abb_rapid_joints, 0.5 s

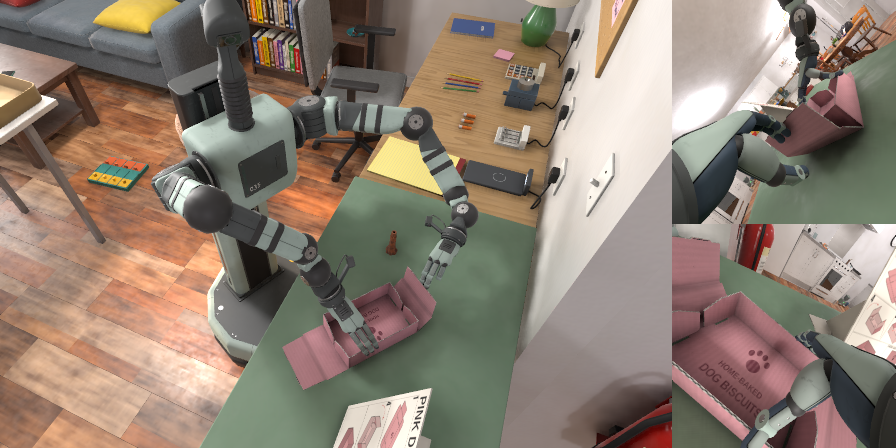R joints 125 10 37 104 31 14 15, 556 -54 46, 3 28 -96, 99 -17 -2, 81, tips 13 -32 88, 18 111 89, 3 111 91, -10 111 88. L joints 100 40 36 68 -39 -43 -75, 593 157 75, 16 -55 -82, -24 78 -57, 45, tips 12 -11 104, 19 -68 106, 5 -68 105, -8 -34 56. Torso joints 624. Base. Camera 910 -441 1043, -49 43 -76, 67 74 0
T_ROB_R: MoveAbsJ [125.0,9.5,37.2,104.1,30.9,14.3,15.0], vmax, fine, tool0;
T_ROB_R: g_MoveTo 80.6;
T_ROB_R: Set_thumb [12.9,-31.9,88.1];
T_ROB_R: Set_index [17.7,110.6,89.2];
T_ROB_R: Set_middle [3.3,110.6,91.3];
T_ROB_R: Set_ring [-10.2,111.0,87.8];
T_ROB_L: MoveAbsJ [100.2,40.0,36.4,68.3,-39.1,-42.8,-74.8], vmax, fine, tool0;
T_ROB_L: g_MoveTo 44.5;
T_ROB_L: Set_thumb [12.4,-10.7,104.5];
T_ROB_L: Set_index [19.5,-67.7,105.5];
T_ROB_L: Set_middle [5.3,-68.0,104.9];
T_ROB_L: Set_ring [-8.5,-33.6,55.7];
Set_torso [624.4];
Set_base [0.0,0.0,0.0];

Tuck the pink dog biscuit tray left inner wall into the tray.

T_ROB_R: MoveAbsJ [123.8,8.7,36.8,104.4,30.7,16.8,15.1], vmax, fine, tool0;
T_ROB_R: Set_thumb [7.9,-26.9,93.1];
T_ROB_R: Set_index [18.7,100.6,96.2];
T_ROB_R: Set_middle [4.2,108.6,91.3];
T_ROB_R: Set_ring [-9.9,109.9,88.2];
T_ROB_L: MoveAbsJ [90.7,28.3,51.6,45.4,-39.7,-69.8,-70.6], vmax, fine, tool0;
T_ROB_L: g_MoveTo 44.7;
T_ROB_L: Set_thumb [12.2,-10.6,104.5];
T_ROB_L: Set_index [19.5,-67.4,105.5];
T_ROB_L: Set_ring [-7.7,-33.6,55.2];
